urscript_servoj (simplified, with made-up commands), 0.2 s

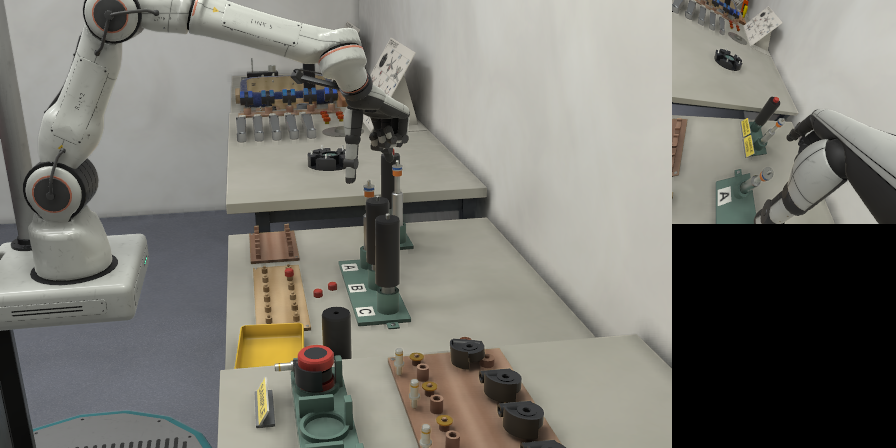R joints 6 18 89 -124 -64 125, 686 66 247, 2 2 -100, 66 75 3, 94, tips 23 -11 176, 21 146 177, 8 62 105, -14 57 94, -30 56 84. Torso joints 397. Base. Camera 425 -1483 701, 11 93 -35, 99 -13 -3
servoj([0.1010, 0.3195, 1.5567, -2.1589, -1.1168, 2.1735])
rq_move(79)
set_thumb([0.023, -0.011, 0.176])
set_index([0.021, 0.146, 0.177])
set_middle([0.008, 0.062, 0.105])
set_ring([-0.014, 0.057, 0.094])
set_little([-0.030, 0.056, 0.084])
set_torso([0.397])
set_base([0.000, 0.000, 0.0000])

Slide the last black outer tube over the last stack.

rq_move(68)
set_thumb([0.022, -0.016, 0.175])
set_index([0.022, 0.148, 0.176])
